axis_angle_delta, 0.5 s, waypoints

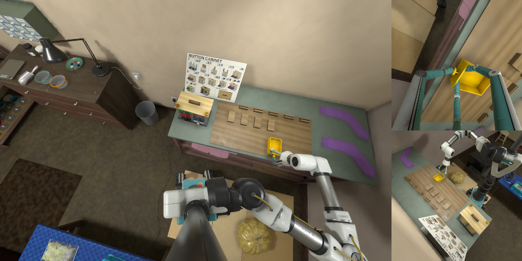R 235 -565 39, 29 -10 -95, 90 -30 31, 31, tips 0 -16 200, 22 13 200, -21 13 199. Base. Camera 92 -16 1030, 35 -3 -93, -9 -100 0

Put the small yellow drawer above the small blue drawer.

position: 1.6 2.5 4.6; gripper: 1.7; thumb: 0.0 1.3 -0.4; index: 0.0 -0.9 -0.1; middle: 0.0 -0.9 -0.1
base: 0.0 0.0 0.0
